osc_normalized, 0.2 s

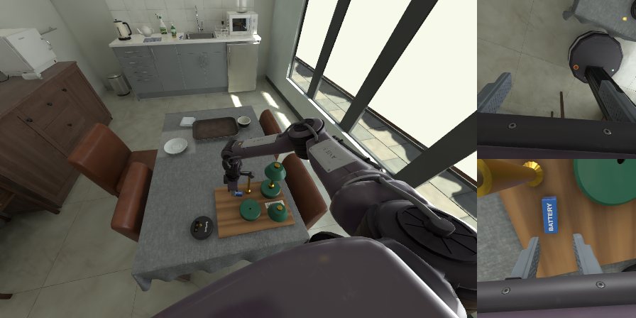R 520 -196 78, 0 0 -100, -90 43 0, 40. L 291 415 578, 0 0 -100, 0 -100 0, 110. Base. Head -26 49. Camera 126 -34 808, 59 -29 -75, -43 -90 0

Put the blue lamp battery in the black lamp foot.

[0.022, -0.046, -0.046, -0.005, 0.000, -0.057, 0.27, 0.001, -0.002, 0.001, 0.000, 0.000, 0.000, -1.00, 0.000, 0.000, 0.000, 0.000, 0.000]
